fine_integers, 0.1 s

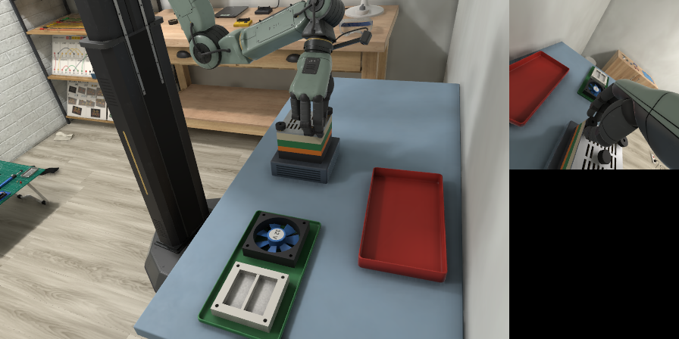R 565 -96 152, 1 0 -100, 7 -100 0, 21, tips 20 36 149, 31 75 150, 8 75 150, -13 48 80. Camera 876 -818 623, -46 66 -60, 86 50 -12
56506,-9604,15172,31375,1022,172,2058,1958,3576,14872,3084,7543,15010,847,7545,14993,-1322,4827,7956

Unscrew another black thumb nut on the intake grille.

56426,-9589,15113,31394,944,-43,1609,1970,4086,14720,3037,7297,14913,798,7293,14895,-1320,4837,7907
